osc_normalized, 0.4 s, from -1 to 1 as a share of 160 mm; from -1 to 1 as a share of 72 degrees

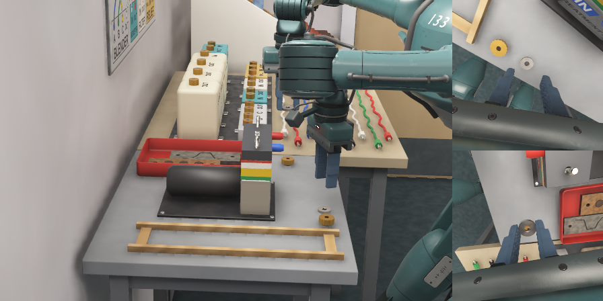R 364 -174 171, 0 0 -100, 100 9 0, 25. L 291 -5 74, 0 0 -100, 33 -94 0, 40. Base. Camera 432 1359 626, 4 -94 -35, -100 -5 1

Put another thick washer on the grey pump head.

[0.274, 0.286, 0.173, -0.003, 0.005, 0.209, 0.99, -0.001, 0.000, -0.072, 0.000, 0.004, 0.076, 0.26, 0.000, 0.000, 0.000]
